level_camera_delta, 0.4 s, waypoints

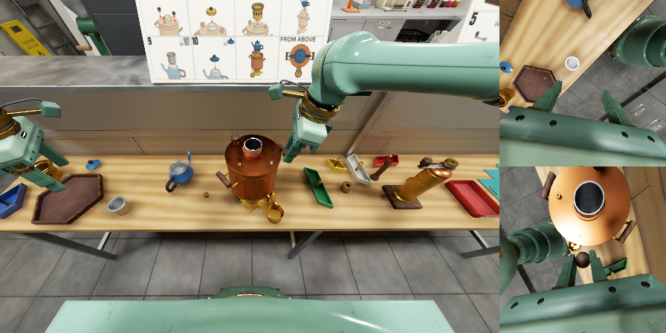R 98 310 288, -23 97 3, 14 0 99, 25. L -449 317 230, 0 100 -1, 50 -1 -86, 75. Base. Head 0 52. Camera 600, 0 78 62, 100 0 0

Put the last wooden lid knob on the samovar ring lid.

R463488504501485501476 L500500500500500500500 B500500500
